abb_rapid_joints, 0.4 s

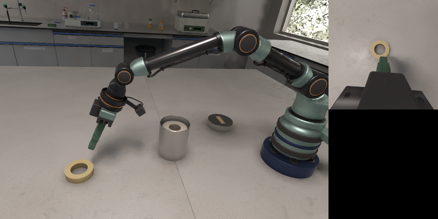R joints 3 61 52 44 0, 656 -36 94, 39 -2 -92, -5 -100 0, 0. Camera 583 485 488, -21 -86 -47, -98 20 8
MoveAbsJ [3.1,60.7,51.6,44.5,0.0], vmax, fine, tool0;
g_MoveTo 0.0;

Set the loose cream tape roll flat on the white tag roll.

MoveAbsJ [1.8,72.7,37.0,43.4,0.0], vmax, fine, tool0;
g_MoveTo 0.1;
